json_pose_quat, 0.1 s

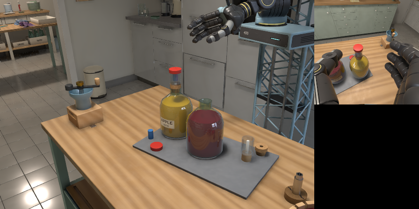R 661 242 381, 92 -9 -38, -10 -100 0, 107, tips 0 -70 176, 30 60 178, 0 60 178, -30 60 178. Camera 1283 1159 600, -38 -83 -42, -90 43 -5
{"arm": {"position": [0.661, 0.242, 0.381], "rotation": [0.028, 0.831, -0.039, 0.555], "gripper": 0.107, "thumb": [0.000, -0.070, 0.176], "index": [0.030, 0.060, 0.178], "middle": [0.000, 0.060, 0.178], "ring": [-0.030, 0.060, 0.178]}}

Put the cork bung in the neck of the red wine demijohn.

{"arm": {"position": [0.657, 0.277, 0.354], "rotation": [0.027, 0.864, -0.040, 0.502], "gripper": 0.089, "thumb": [0.000, -0.061, 0.175], "index": [0.030, 0.048, 0.178], "middle": [0.000, 0.048, 0.178], "ring": [-0.030, 0.048, 0.178]}}
